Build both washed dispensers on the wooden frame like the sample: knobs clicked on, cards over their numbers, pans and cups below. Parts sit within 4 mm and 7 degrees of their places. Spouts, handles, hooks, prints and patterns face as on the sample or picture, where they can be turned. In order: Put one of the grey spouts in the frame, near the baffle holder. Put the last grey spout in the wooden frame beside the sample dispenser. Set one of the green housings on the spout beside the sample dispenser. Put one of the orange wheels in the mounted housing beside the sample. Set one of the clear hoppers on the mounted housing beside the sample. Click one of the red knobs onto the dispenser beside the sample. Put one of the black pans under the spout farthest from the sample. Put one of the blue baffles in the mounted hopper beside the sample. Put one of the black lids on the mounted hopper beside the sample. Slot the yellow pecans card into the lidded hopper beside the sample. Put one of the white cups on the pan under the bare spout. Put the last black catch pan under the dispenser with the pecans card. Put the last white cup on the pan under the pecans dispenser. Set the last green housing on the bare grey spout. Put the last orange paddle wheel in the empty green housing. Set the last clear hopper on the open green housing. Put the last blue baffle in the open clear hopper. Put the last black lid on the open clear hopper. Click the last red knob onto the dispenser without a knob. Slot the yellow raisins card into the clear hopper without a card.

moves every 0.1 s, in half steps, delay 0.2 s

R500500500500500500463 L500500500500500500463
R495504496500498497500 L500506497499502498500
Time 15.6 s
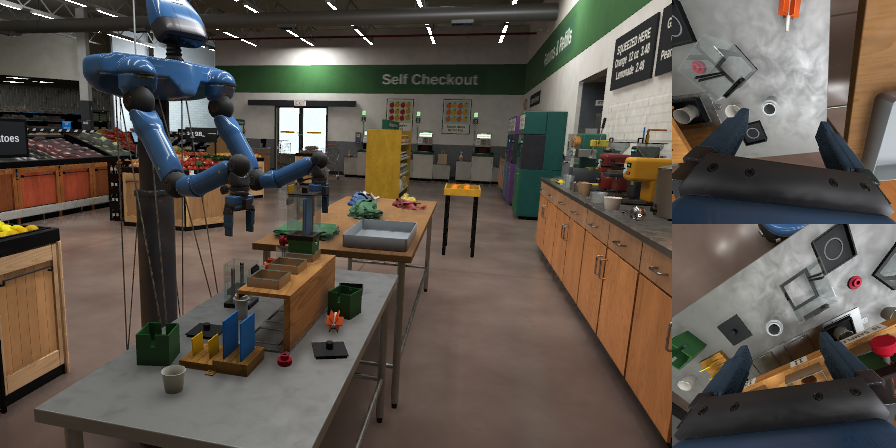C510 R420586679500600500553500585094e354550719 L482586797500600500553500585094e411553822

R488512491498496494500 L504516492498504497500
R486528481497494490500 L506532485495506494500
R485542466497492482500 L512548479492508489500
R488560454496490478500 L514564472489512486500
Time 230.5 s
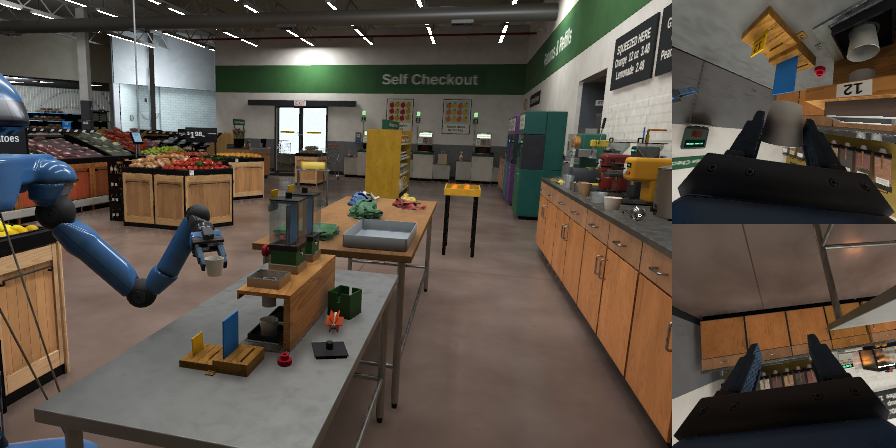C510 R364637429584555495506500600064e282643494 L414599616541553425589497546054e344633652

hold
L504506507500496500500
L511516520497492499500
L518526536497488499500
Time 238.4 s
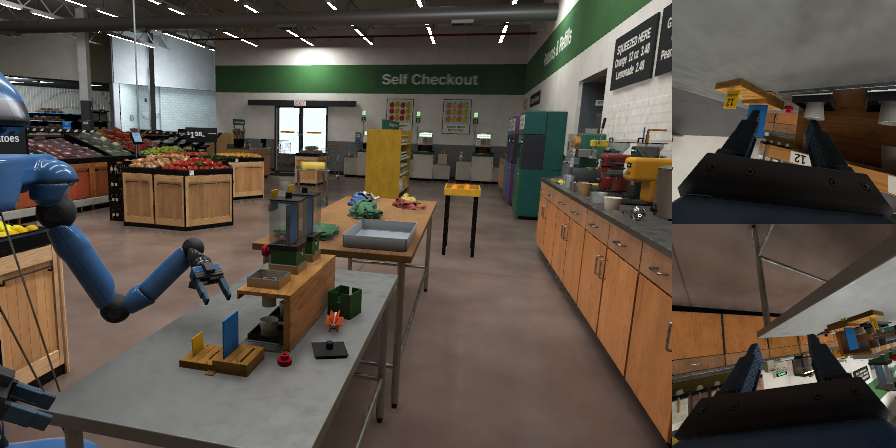C510 R372632470576555536458500591064e287645501 L411632637552556435579499562065e320648654

R500468500e500466500 L500466500e500466500
R500460500e500460500 L500460500e500460500
R498452501e501456497 L498452501e503456501
R498448501e503456497 L498448501e505456503
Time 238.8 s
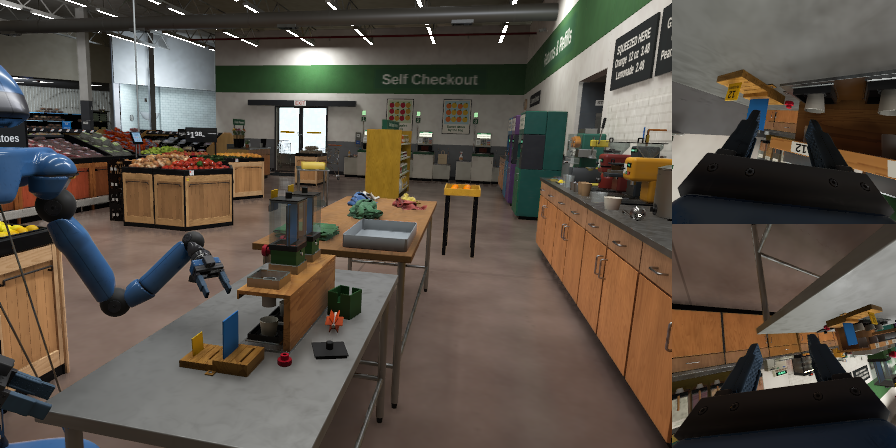C510 R372624469576555536458500591064e287637501 L411624637552556435579499562065e321640654

R500452500e503458497 L500452500e505458503
R500460500e500460500 L500460500e500460500
R500460500e500460500 L500460500e500460500
R500460500e500460500 L500460500e500460500
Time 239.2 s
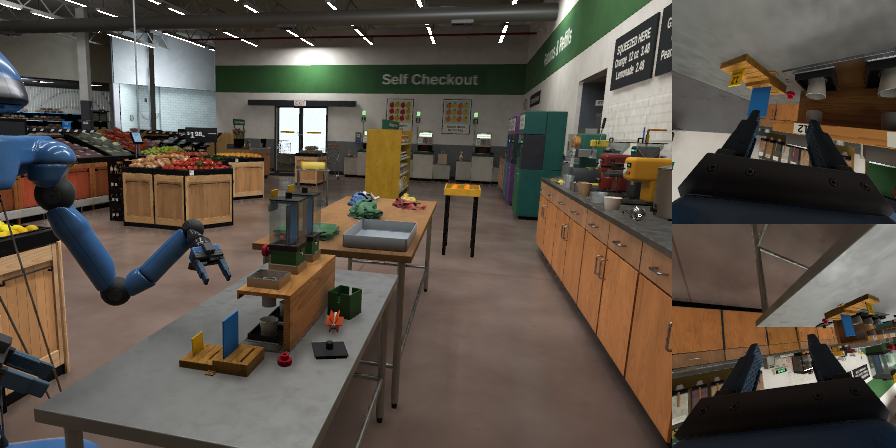C510 R372614470576555536458500591064e287628500 L411614637552556435579499562065e321631655

R500458500e500460500 L500460500e500460500
R500460500e500460500 L500462500e500460500
R500458500e500460500 L500458500e500460500
R500460500e500460500 L498460501e500460500
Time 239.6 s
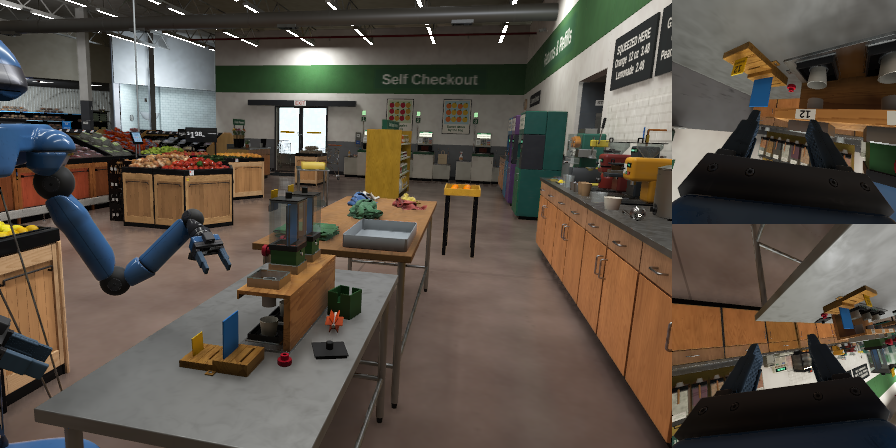C510 R372606470576555536458500591064e287621500 L411606637552556435579499562065e321624655

R500462500e500460500 L498462501e500460500
R498462501e498460501 L500462500e500460500
R498458501e500460500 L500458500e500460500
R500460500e500460500 L499460498e500460500
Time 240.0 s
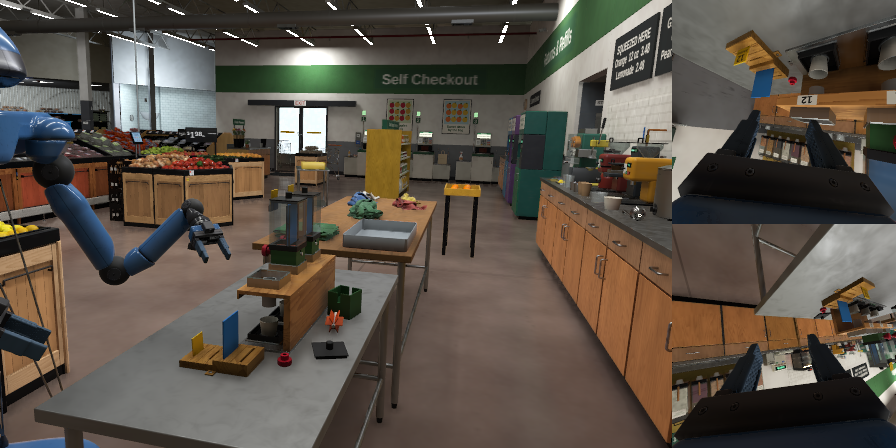C510 R372597470576555536458500591064e287612500 L411597637552556435579499562065e321615655

R500462500e500460500 L500462500e500460500
R500460500e500460500 L500460500e500460500
R500458500e502458499 L498456501e503458501
R500460500e500460500 L498460501e500460500
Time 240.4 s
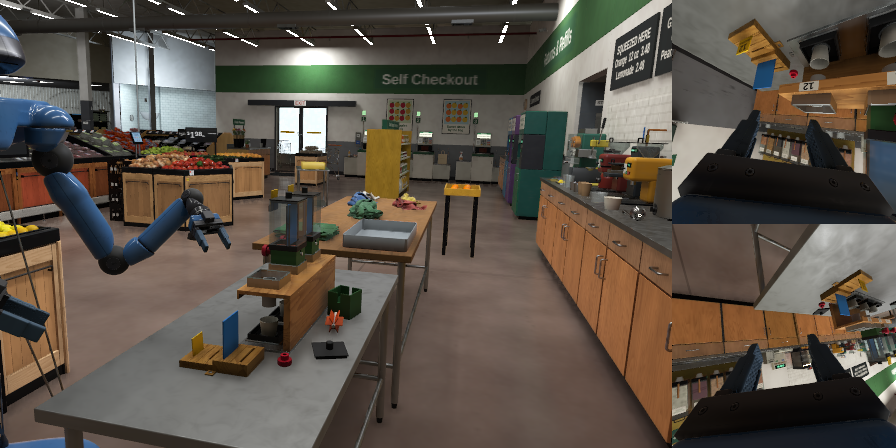C510 R372587470576555536458500591064e287601500 L411587637552556435579499562065e321604655

R500460500e500460500 L500462500e500460500
R498460501e500460500 L500462500e500460500
R498460501e500460500 L500458500e500460500
R500460500e500460500 L500458500e500460500
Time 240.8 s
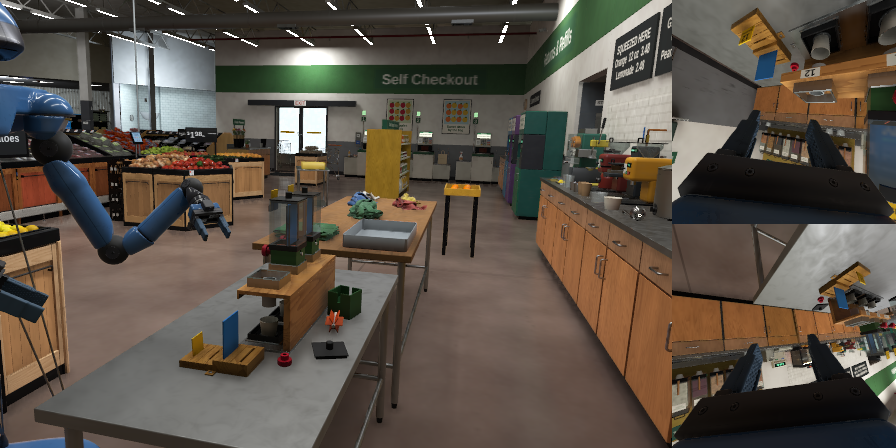C510 R372580470576555536458500591064e287594500 L411580637552556435579499562065e321598655

R500460500e500460500 L500460500e500460500
R500458500e500460500 L500460500e500460500
R500460500e500460500 L500460500e500460500
R500462500e498460501 L498464501e498460501
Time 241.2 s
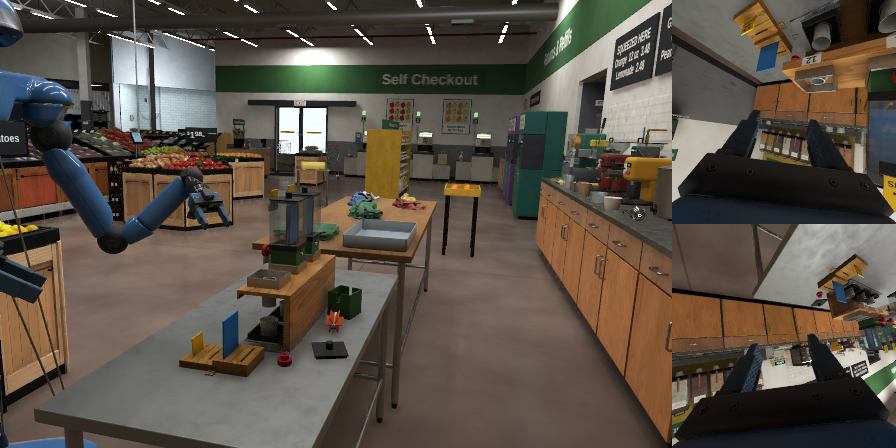C510 R372570470576555536458500591064e287583500 L411570637552556435579499562065e321586655

R500470500e497462503 L498470501e495462497
R500478500e497470503 L500476500e495470497
R498486501e499482503 L500486500e497482499
L500494500
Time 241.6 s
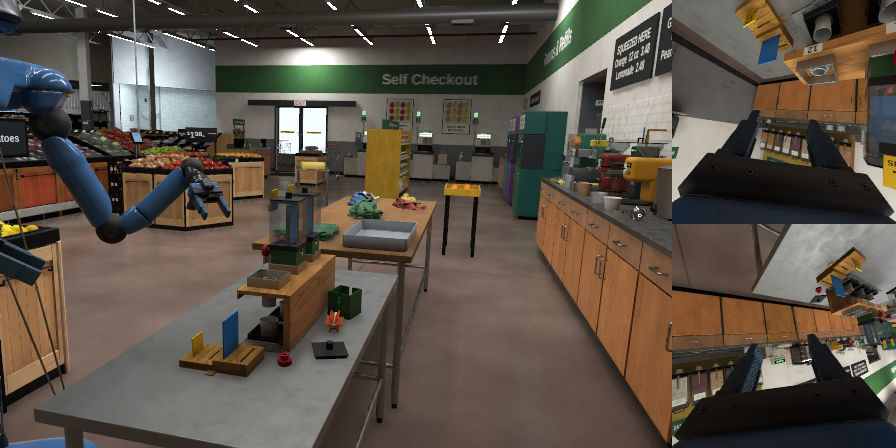C510 R372563469576554536458500591064e287575501 L411563637552556435579499562065e320579654

hold
hold
hold
hold
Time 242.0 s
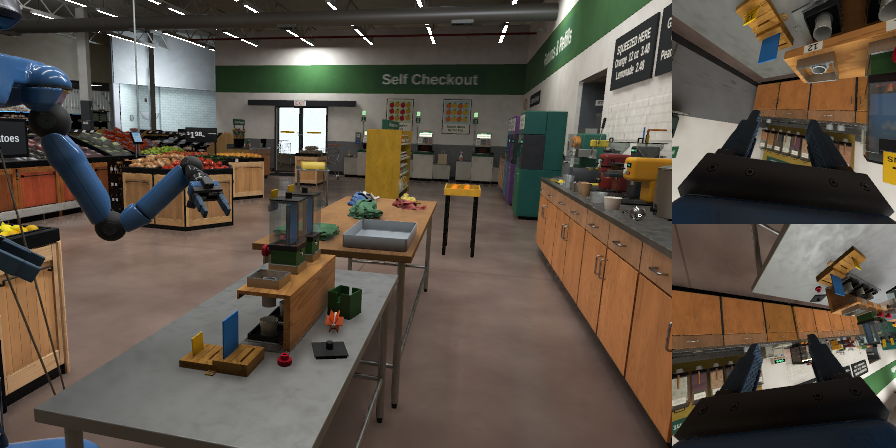C510 R372562470576555536458500591064e286575501 L411562637552556435579499562065e320578654

B500499502
R500498500 B499495506
B498489512
B497482519
B496476525
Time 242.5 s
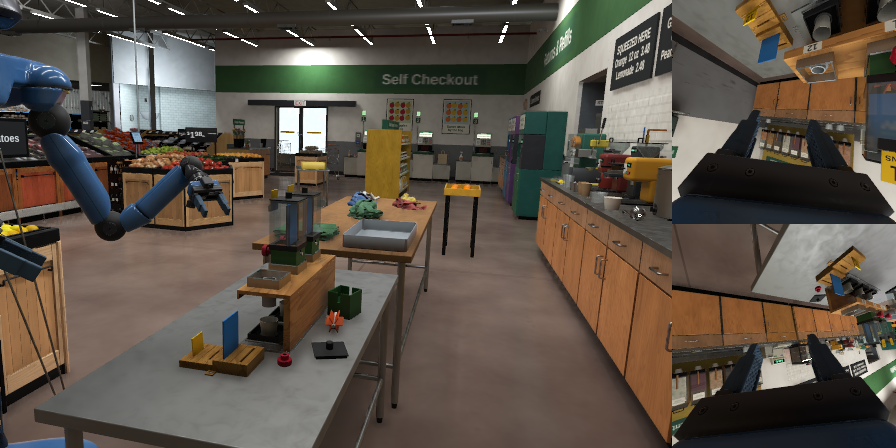C510 R372562470576555536457500590064e287575501 L410562638552556435578499562065e320578654

B495471530
B494467535
B494463541
B494458546
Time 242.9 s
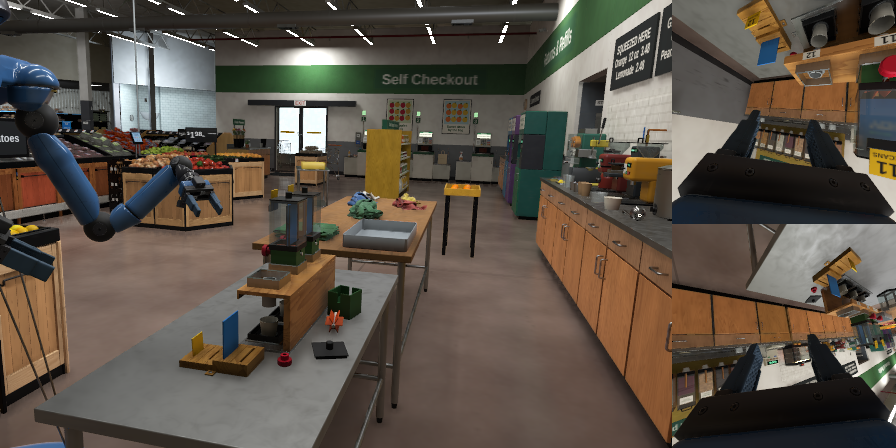C510 R377562470573555541451500587064e290575494 L403562640557556439573499568065e311578650

B493454549
B493451552
B493449555
B493446558
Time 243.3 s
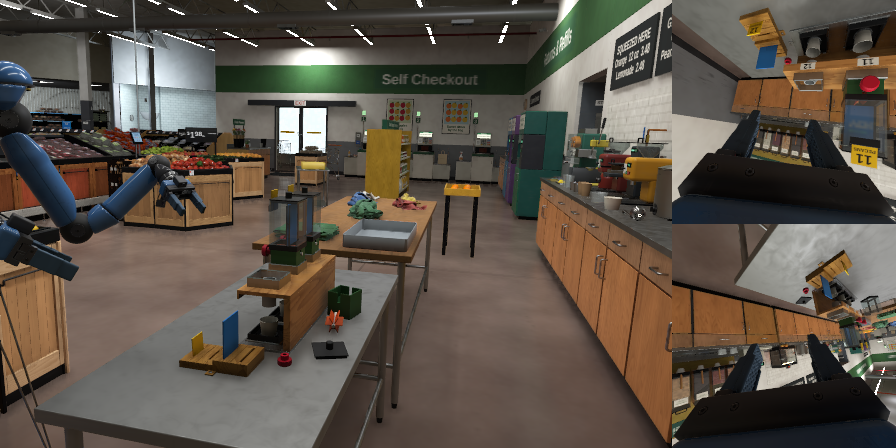C510 R387562471566555551439500579064e297575483 L389562643565555448563499577065e297578640

B492444560
B492443562
B492443562
B492443561
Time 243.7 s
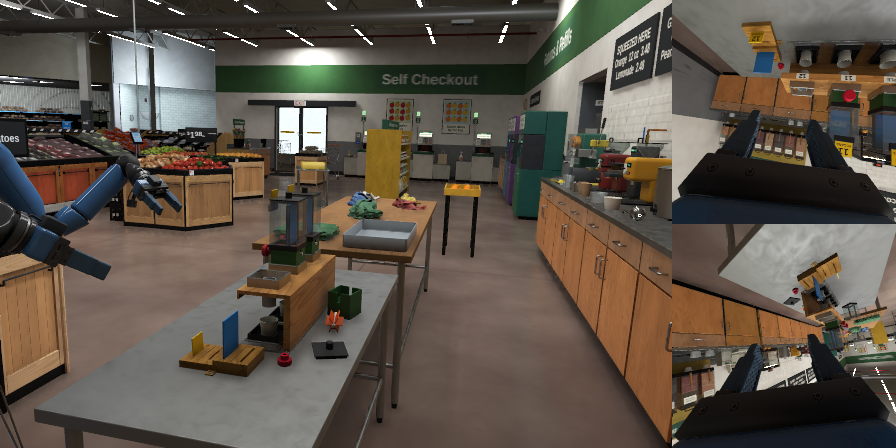C510 R398562474556555562426500568064e307575470 L370562643573555460549499587065e280578625

B492444560
B493445559
B493447558
B493449555
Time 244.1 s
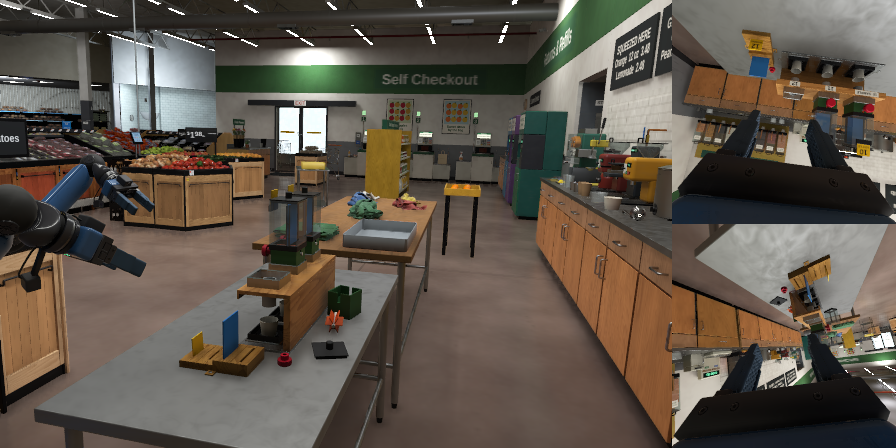C510 R410562479544554572415500552064e321575459 L350562641579555474532499595065e265578605

B493452552
B493456548
B493460544
B494464539
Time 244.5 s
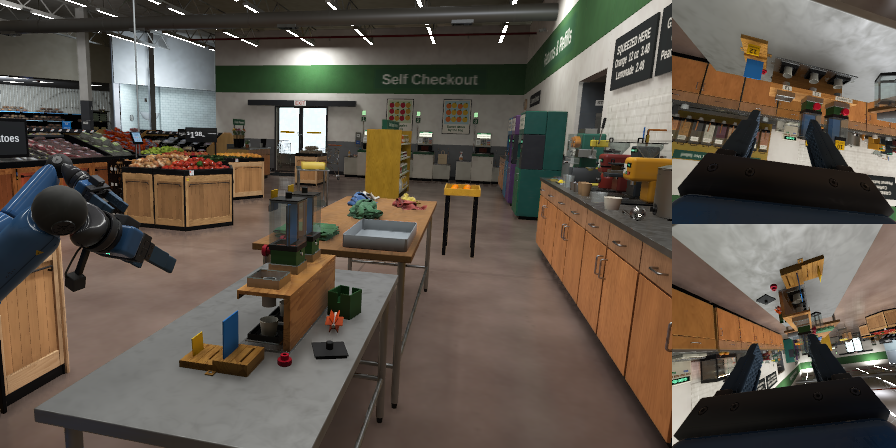C510 R421562487529554579406500535064e339575450 L332562634583556490513499599065e254578581

B495469534
B496474528
B496479522
B497484517
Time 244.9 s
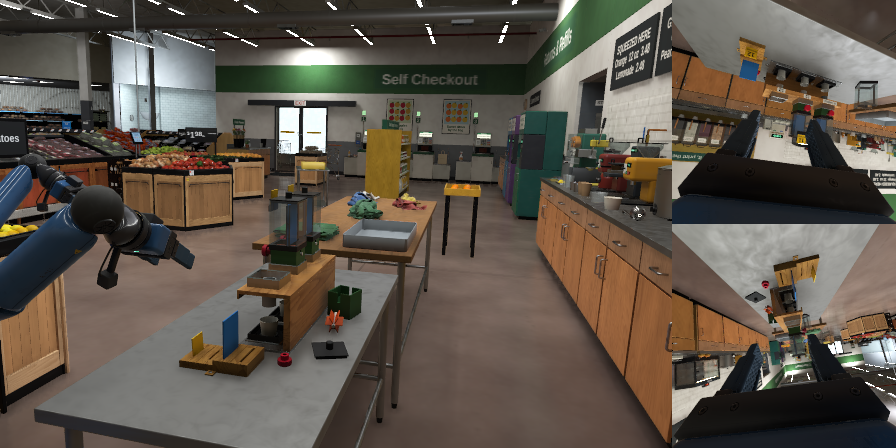C510 R426562492520554581403500524064e349575446 L321562629583556499502499600065e250578568

B498491511
B499496504
B500498501
B500496502
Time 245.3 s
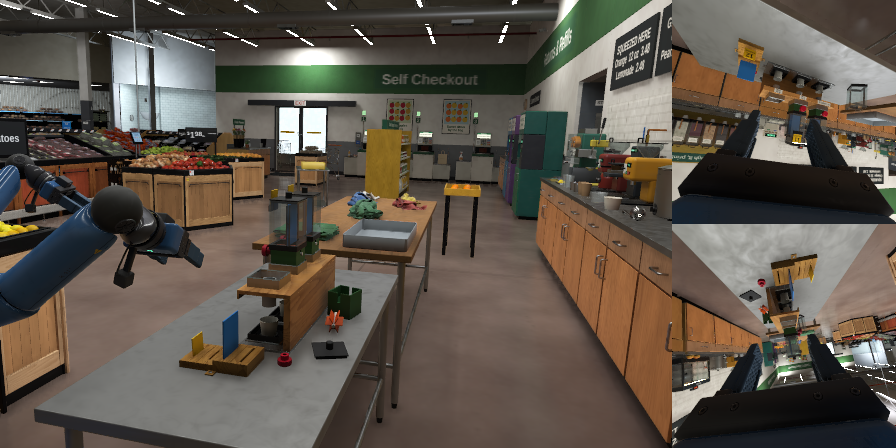C510 R428562495517554582402499520064e352575446 L317562626583556503497499600065e249578564

B500493504
B501489506
B501486508
B501483509
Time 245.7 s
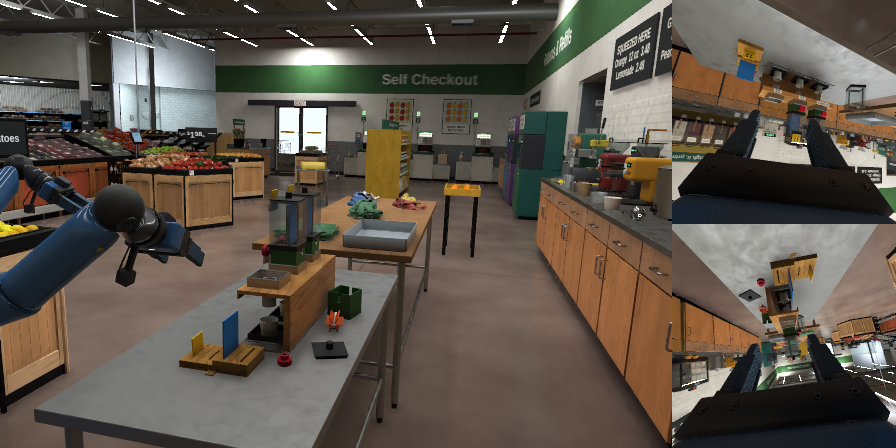C510 R429562495516555582402500519064e354575445 L317563626583555503496499600065e250578562

B501480511
B501477513
B501474514
B501471515
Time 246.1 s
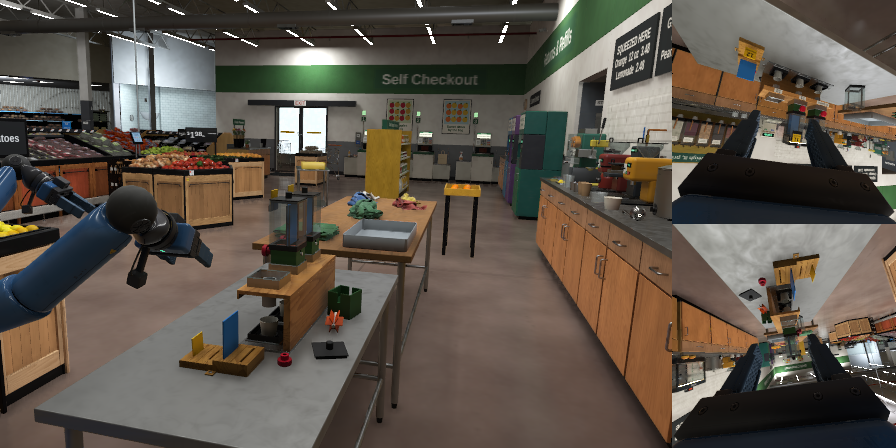C510 R433562495514555583401500517064e359575442 L318562622583556506494499600065e252578557

B502469518
B502466519
B502463520
B502460522
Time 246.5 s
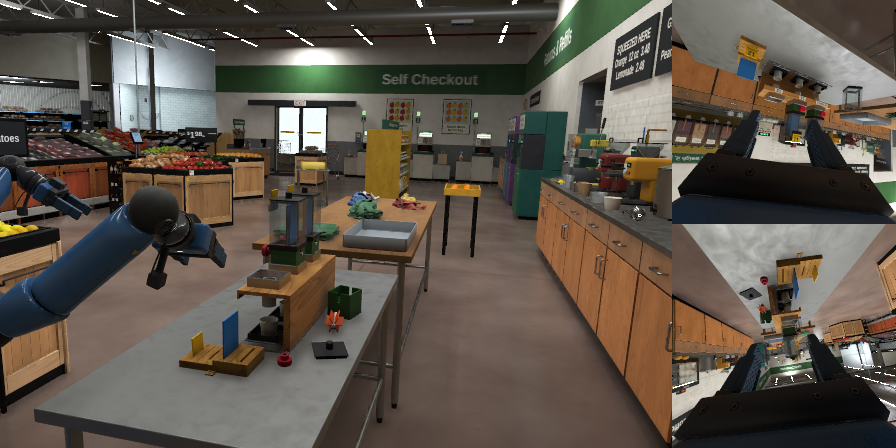C510 R441562494509554583401500511064e372575437 L319562615583555510488499599065e258578545

B503458524
B503456525
B503453526
B503451527
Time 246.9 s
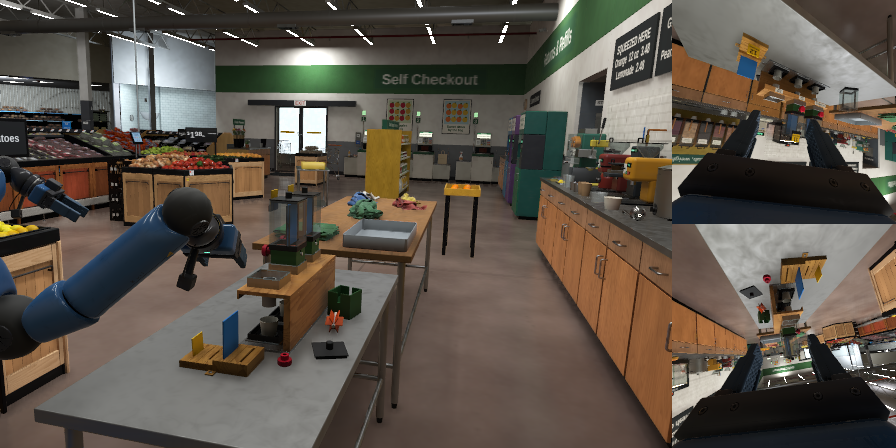C510 R452562494504555584400500504064e387575432 L322562606582555516481499598065e266578532

B504449528
B504447530
B504445531
B504443532
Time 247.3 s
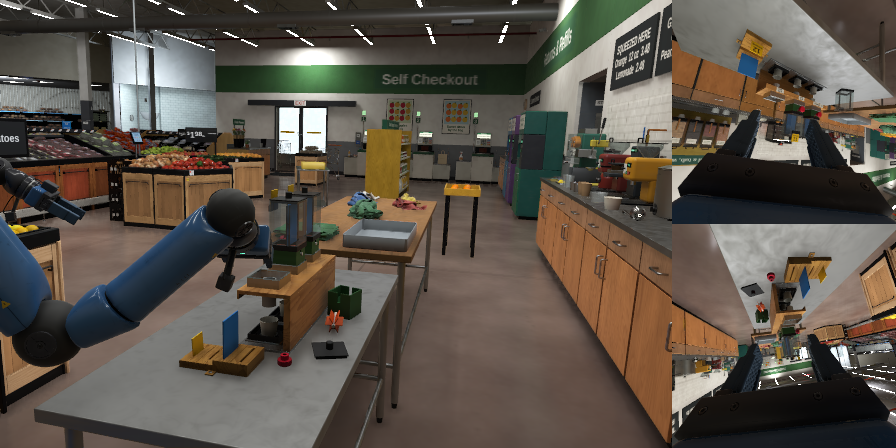C510 R463562495497555584400500497064e401575429 L325562597580555522474499597065e274578520

B504441533
B504439534
B504438534
B504437535
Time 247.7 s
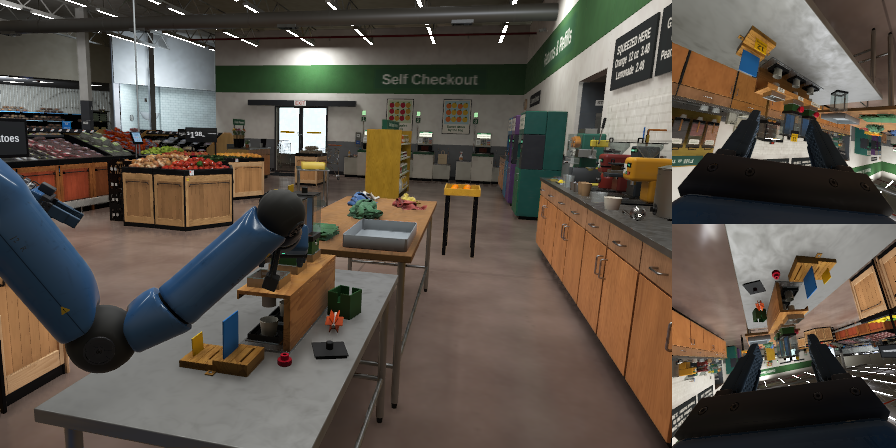C510 R478562497489555583401500487064e423575426 L330562585578555530465499594065e287578504

B505436536
B505435536
B505434536
B505432537
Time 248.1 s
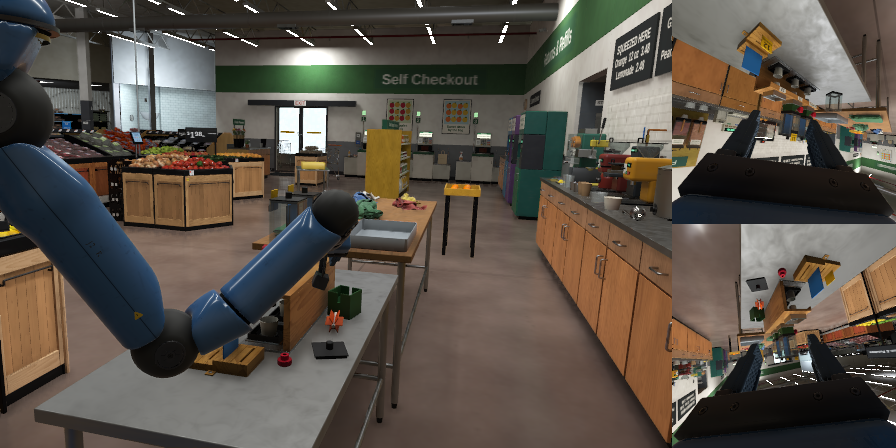C510 R494562501480554581403500477064e447575424 L338562573574555538455499589065e303578488

B505432538
B505432538
B505432538
B506431539
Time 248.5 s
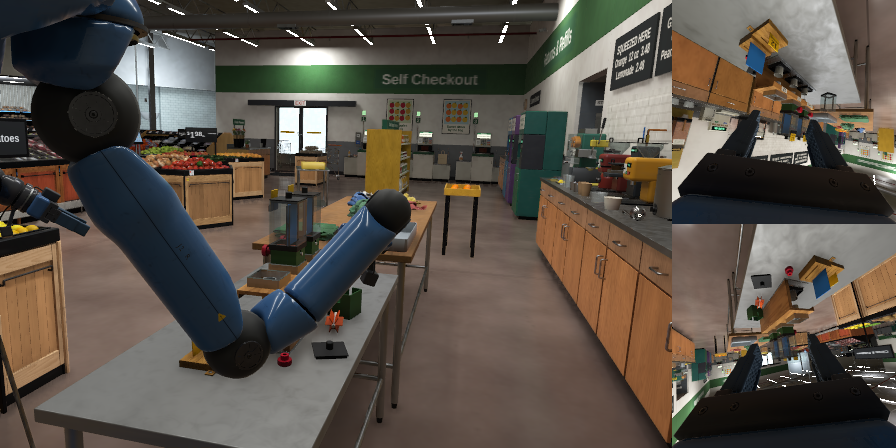C510 R511562507471555579406500466064e472575425 L347562561569555546445499584065e322578472

B506431539
B505431538
B505432538
B505431538
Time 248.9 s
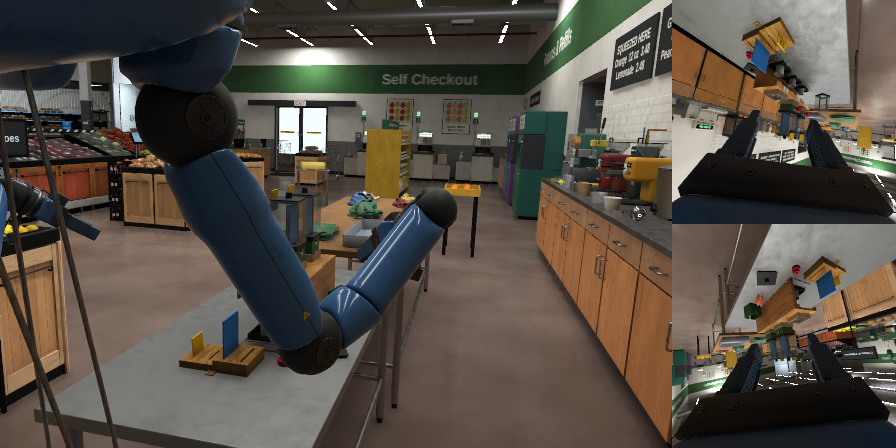C510 R529562517461555574411500453064e505575432 L359562548563555555434499575065e350578456

B505432538
B505433537
B505434537
B505435537
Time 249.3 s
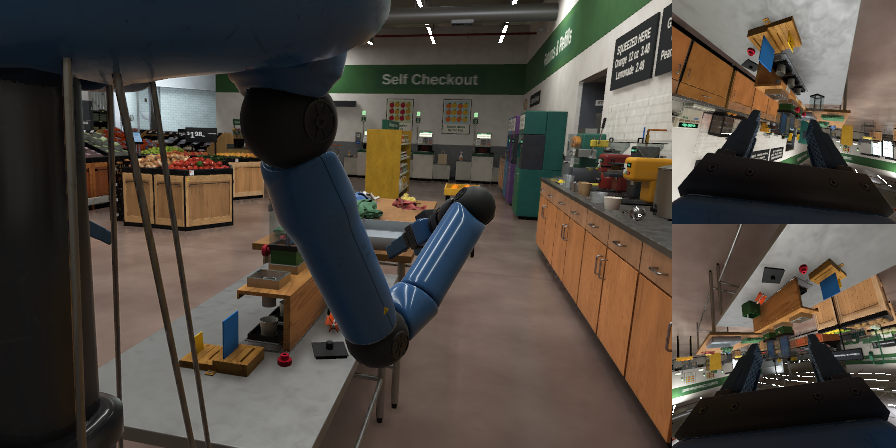C510 R544562527452554569418500443064e529575440 L372562539556556562426499567065e373578446

B504436536
B504437535
B504438534
B505439534
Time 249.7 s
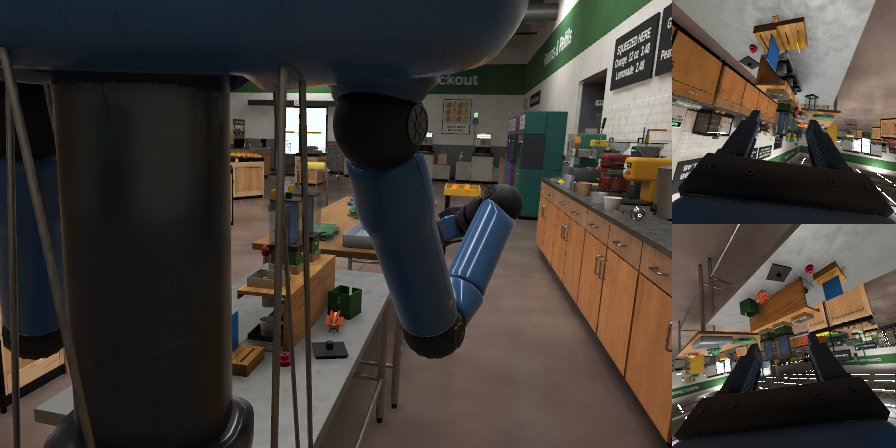C510 R556562539445555563424500435064e552575450 L384562531548556568419499559065e395578438

B504441533
B504443531
B504445530
B504447530
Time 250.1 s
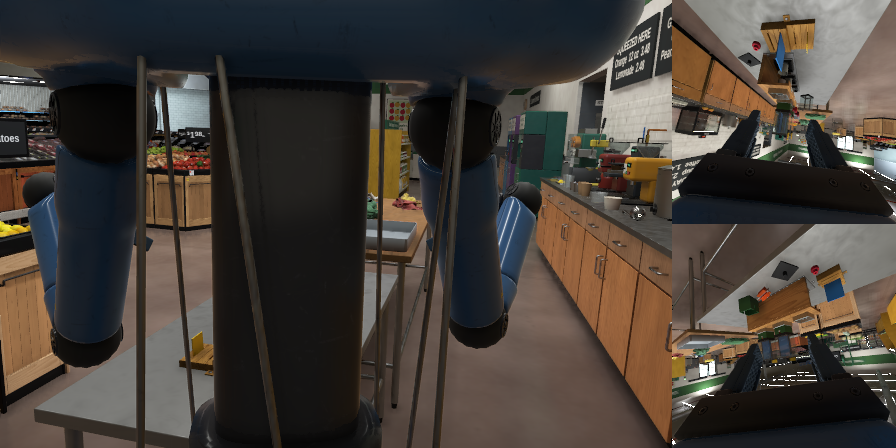C510 R566562549439554558431500428064e567575459 L395562526542556572414499551065e412578435

B503449529
B503451527
B503453526
B503456525
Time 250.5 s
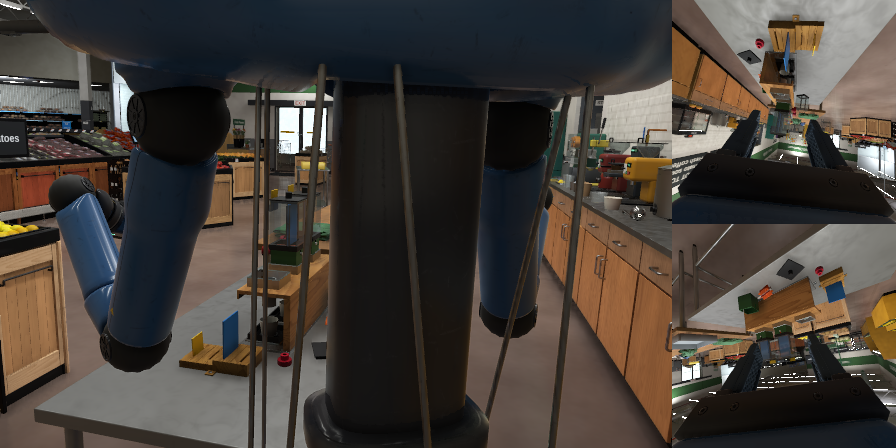C510 R574562561434554552437500422064e583575470 L407562522535556575410499543065e431578433

B502458523
B502461522
B502463521
B502466519
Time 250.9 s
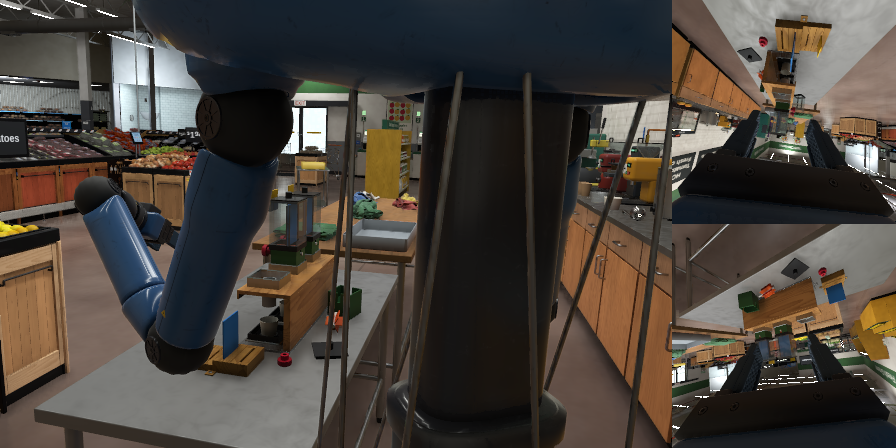C510 R581562571431554547444499417064e597575481 L416562519529556578407499536065e448578432

B502468517
B502472516
B501475514
B501478512
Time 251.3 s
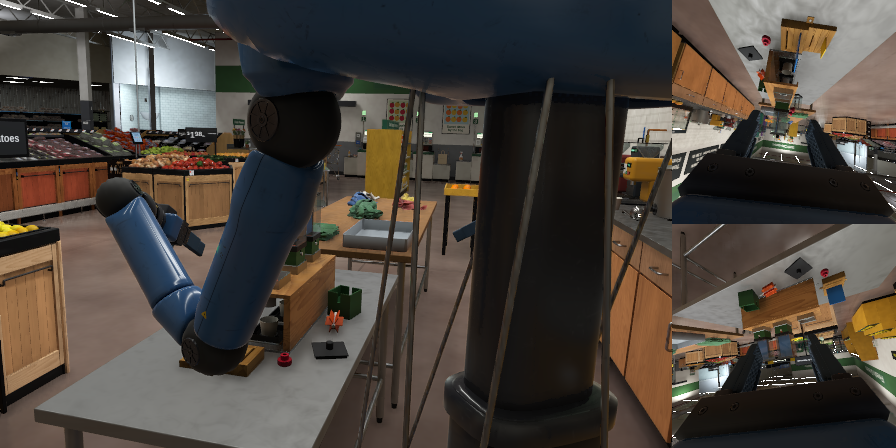C510 R585562579428554543449500414064e606575491 L424562517525556579405499530065e460578433

B501480511
B501483510
B500486507
B500490505
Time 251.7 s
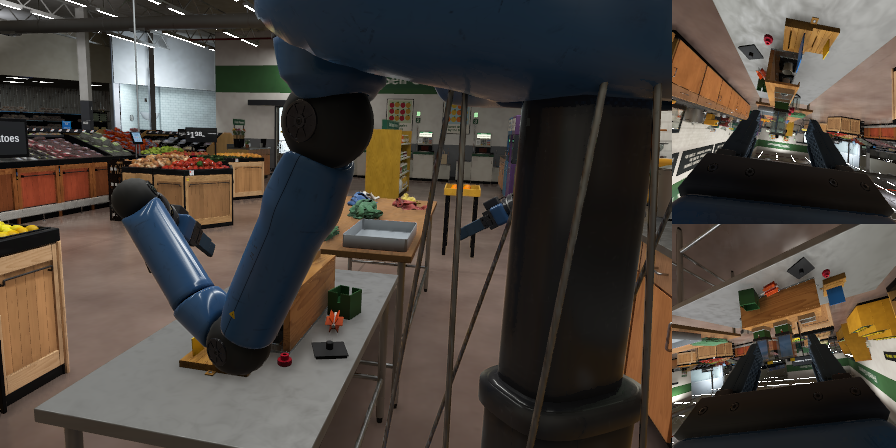C510 R587562584426554540452500412064e612575497 L429562516522556580404499527065e469578433

B501493504
B501496503
hold
B501497502
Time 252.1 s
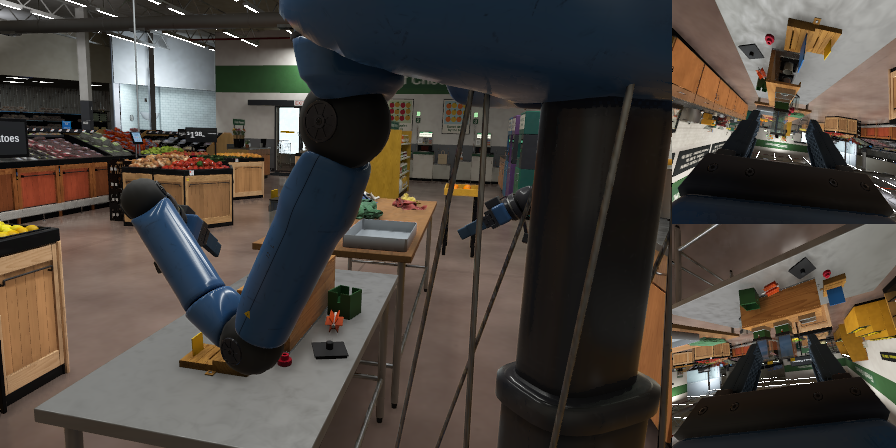C510 R589562587426554539454499411064e615575500 L432562516520556581403499525065e473578434

B503492506
B506486510
B508481513
B510476516
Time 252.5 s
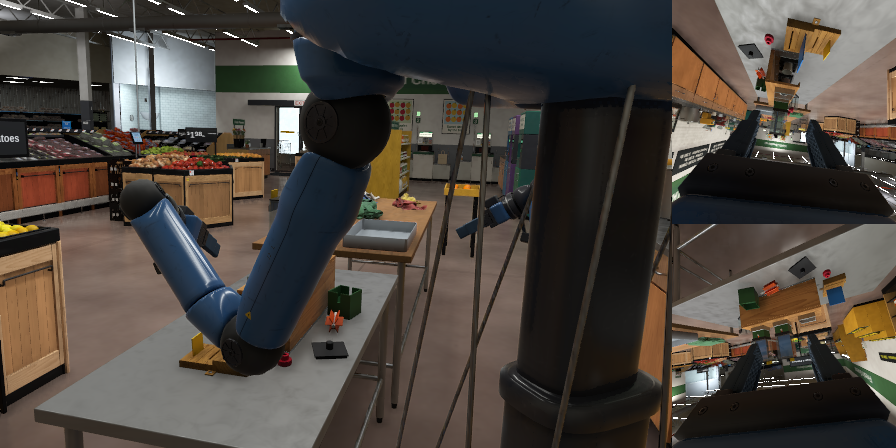C510 R587562588425555538455500411064e616575504 L431562516519555581403499523065e475578435

B512471520
B515467523
B517464526
B518461529
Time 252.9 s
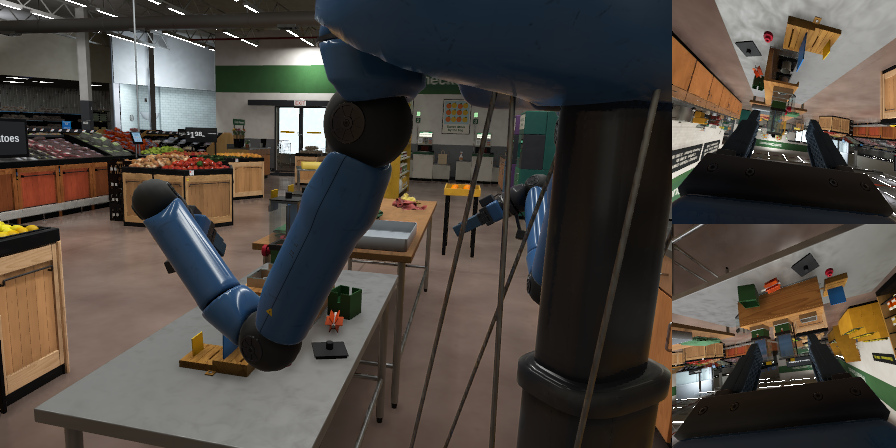C510 R587562597423555534459500409064e619575512 L435562518515556582402499519065e481578438

B520456532
B522452535
B523449537
B524447539
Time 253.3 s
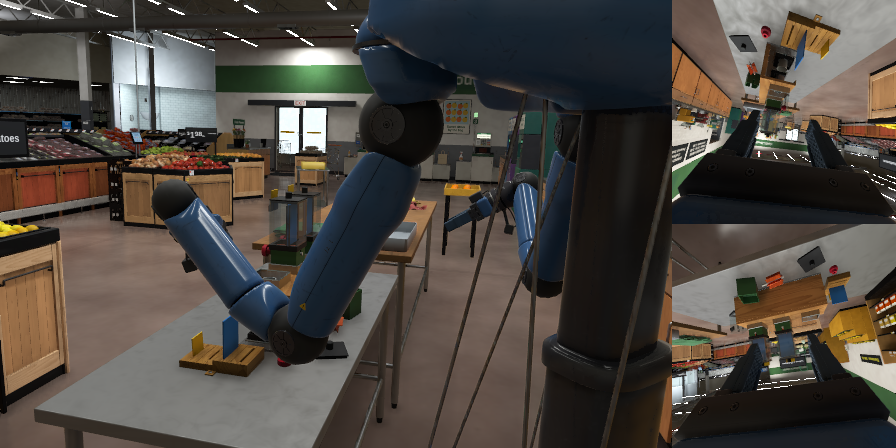C510 R583562613421555527467500406064e622575532 L438562520508555583401499510065e491578445

B526444541
B528441543
B529439544
B530437546
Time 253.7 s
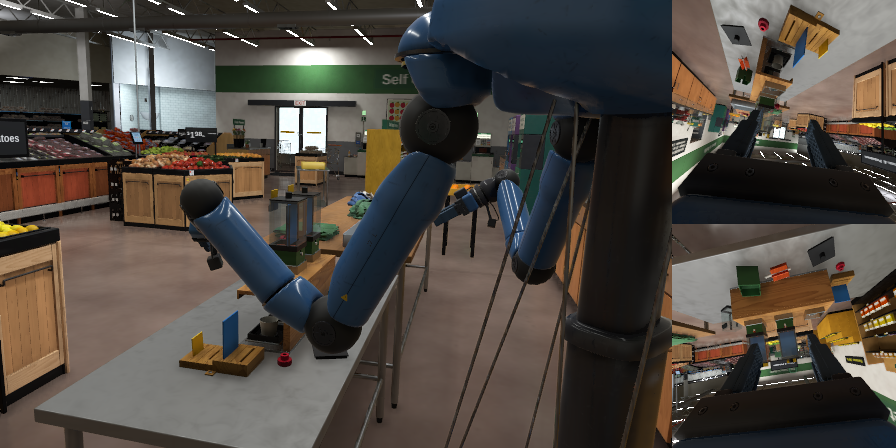C510 R576562634418554518479500402064e625575558 L444562525498555583400499498065e505578456

B530436547
B531435548
B531434548
B531434548
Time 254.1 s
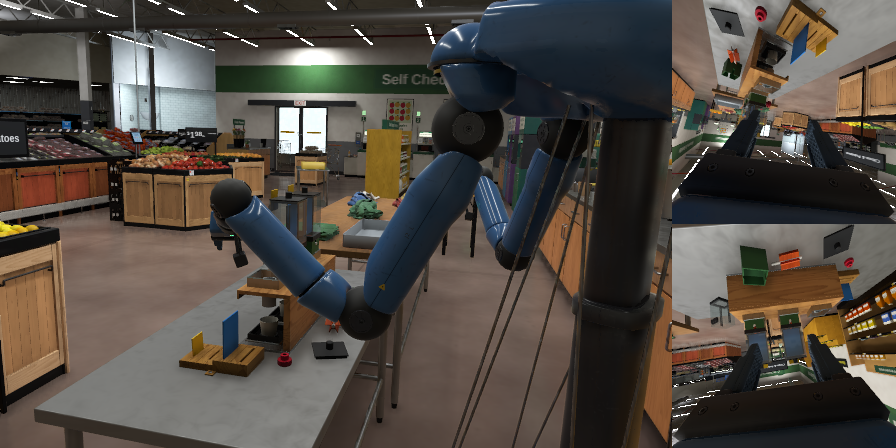C510 R565562658416554506493500400064e624575589 L449562531487556582401499484065e519578472

B531434548
B531434548
B531434548
B531436547
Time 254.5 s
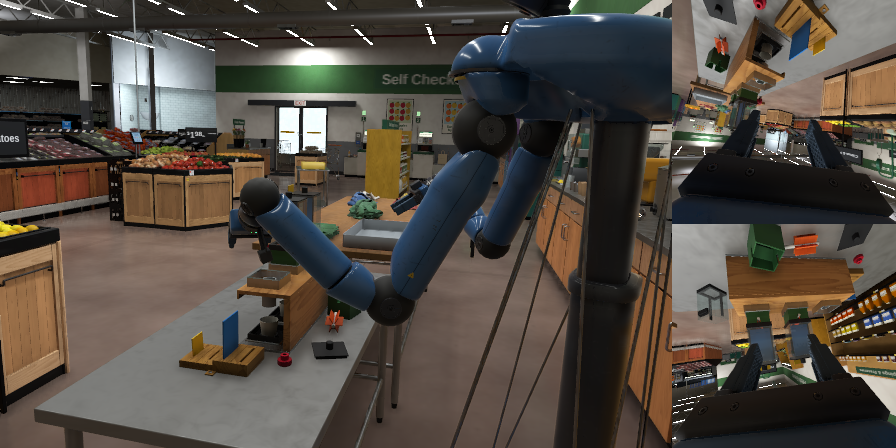C510 R549562681416554494507500400064e618575621 L453562538475556579405499470065e532578490

B530437546
B528439544
B527441543
B526444541
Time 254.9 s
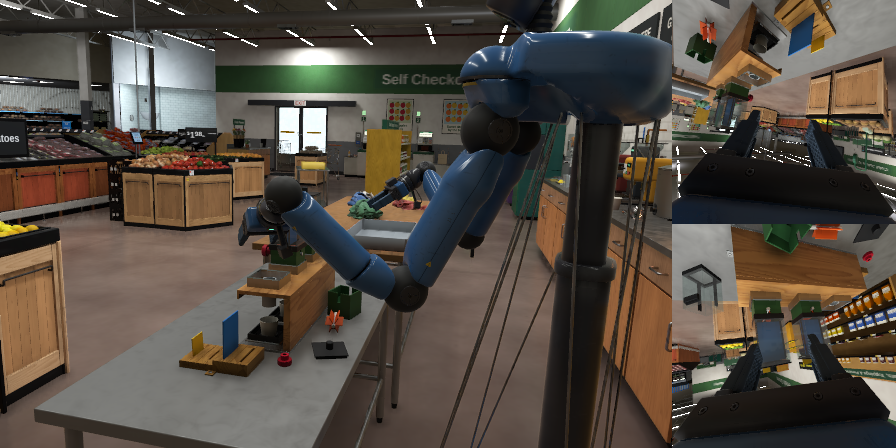C510 R531562701418554482522499402064e607575651 L456562546463556575410499457065e541578509

B525446540
B524449537
B522452535
B520456532
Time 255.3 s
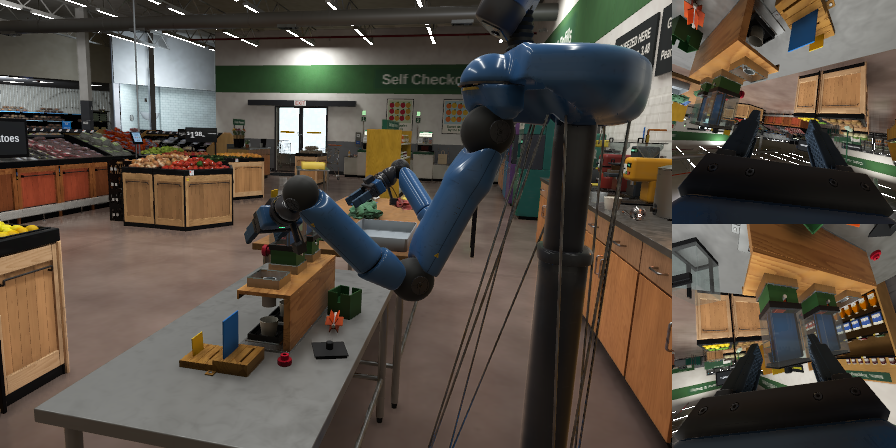C510 R510562717422554470535500406064e591575682 L459562553453556569417499444065e548578531

B518459529
B516464526
B514468523
B512472520
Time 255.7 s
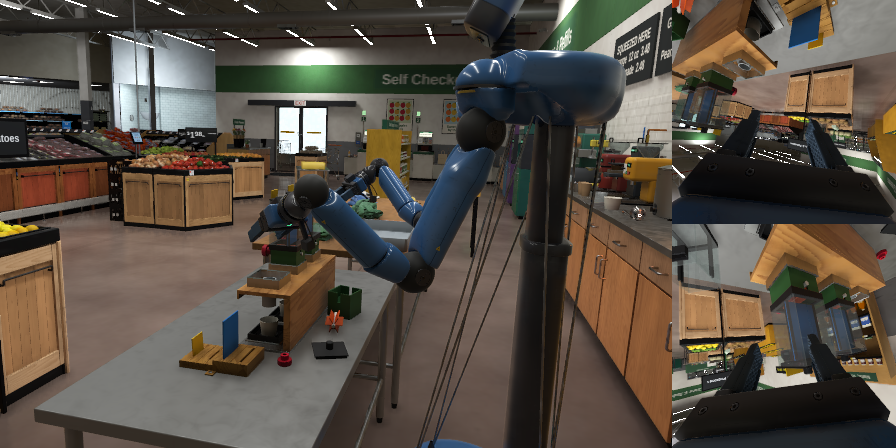C510 R497562726425555463543499410064e582575695 L459562558448556564422499437065e550578542

B510476517
B508481514
B506487510
B504492506
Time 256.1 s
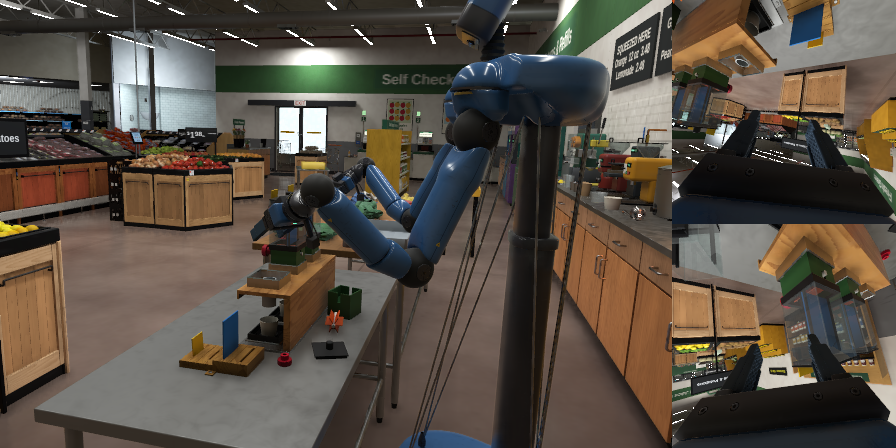C510 R486562732427555459549499413064e574575706 L460562562444556561426499432065e551578551

B502496503
hold
hold
hold
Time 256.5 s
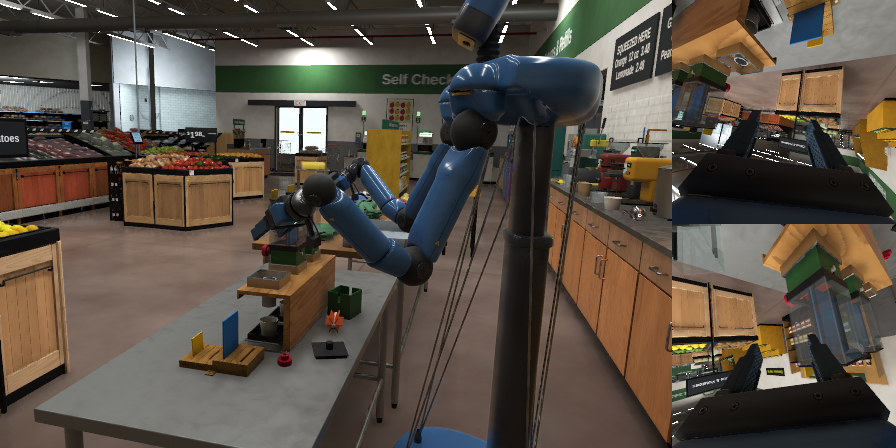C510 R482562733428555457551499414064e570575710 L460562563442556560428499431065e551578554

hold
hold
L507508511498502500497
L515518521498506498496
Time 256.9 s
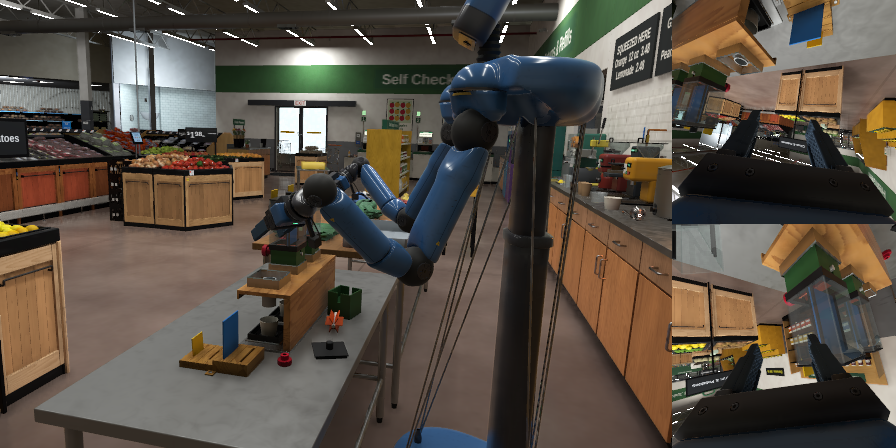C510 R483562733428555457551500414064e570575710 L460562562442556560428499431065e552578554

L526528535495510497500
L536536549493514497500
L541544567491518498497
L544550578489522496500
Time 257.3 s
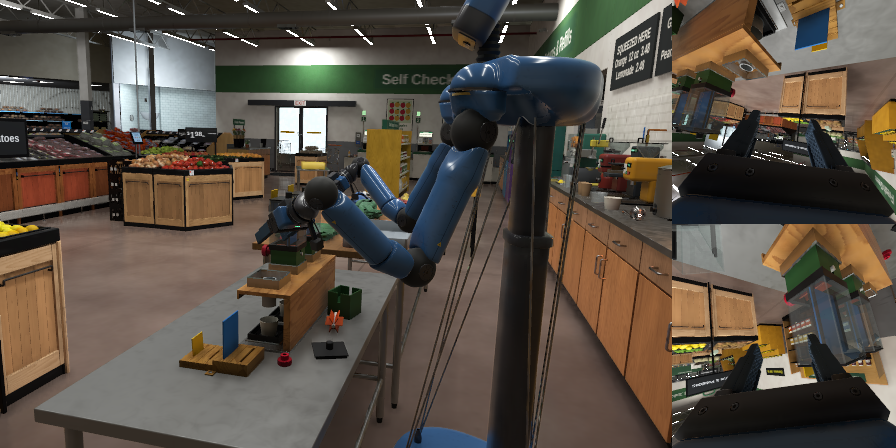C510 R483562733428555457551500414064e570575710 L463566567445557561425499434061e554579556

L543548585489524496497
L544546587489526496500
L542544589489528496497
L540544587491530496500
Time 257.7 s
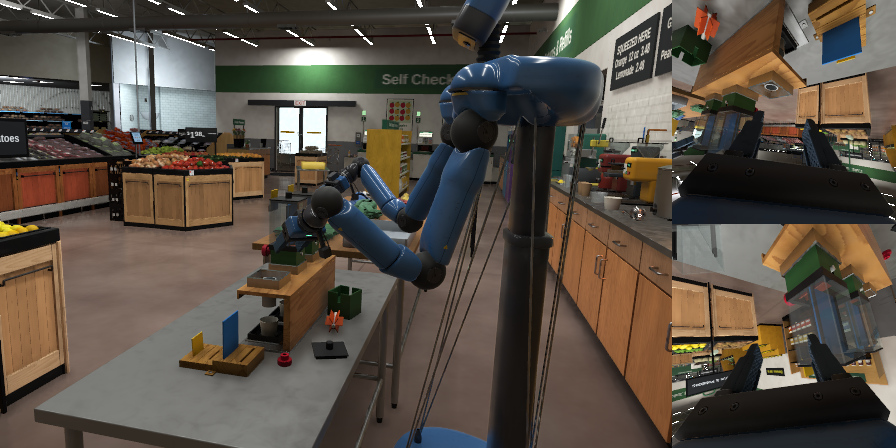C510 R483562733428555457551500414064e570575710 L473578586458564564414495449055e564583565

L538542590491530498497
L539540592491530498500
L539540592491532498497
L538540590491532498500
